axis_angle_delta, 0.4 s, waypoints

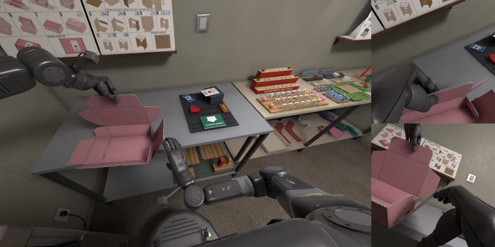R 393 6 872, 75 32 -58, 61 -2 79, 96, tips 15 -12 123, 21 106 124, 4 107 125, -13 107 122, -28 104 103. L 568 170 1075, 0 -35 -94, -100 1 -1, 0, tips 10 -36 124, 21 -45 124, 3 -50 123, -12 -52 123, -27 -54 108. Base. Head -12 44. Camera 91 -17 1381, 67 -15 -73, -21 -98 1

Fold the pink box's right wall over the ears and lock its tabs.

right position: -0.1 1.1 0.1; rotation: -0.14 -0.34 -0.93 4.0; thumb: 0.0 0.0 0.0; index: 0.0 0.0 0.0; middle: 0.0 0.0 0.0; ring: 0.0 -0.1 0.0; little: 0.0 0.1 0.0
left position: 0.0 0.0 -0.3; rotation: 0.81 0.58 -0.04 0.4; thumb: 0.5 -3.9 -2.0; index: -0.3 2.3 -1.4; middle: 0.1 0.5 -0.3; ring: 0.0 0.7 -0.3; little: 0.0 0.0 0.0
base: 0.0 0.0 0.0
